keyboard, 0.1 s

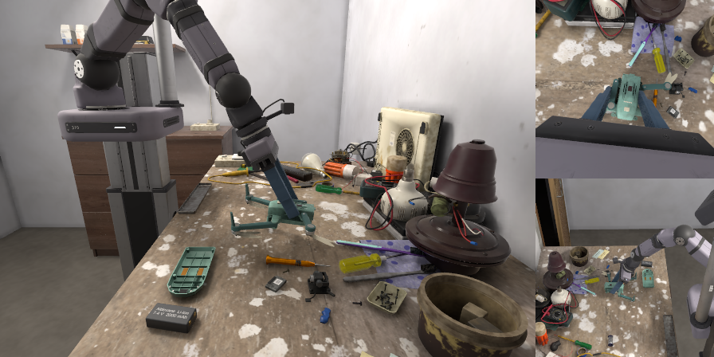R 54 248 580, 45 89 -3, -8 0 -100, 61. Camera 1095, 0 30 95, 100 0 0

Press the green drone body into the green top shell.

> a7 s3 q4 x9
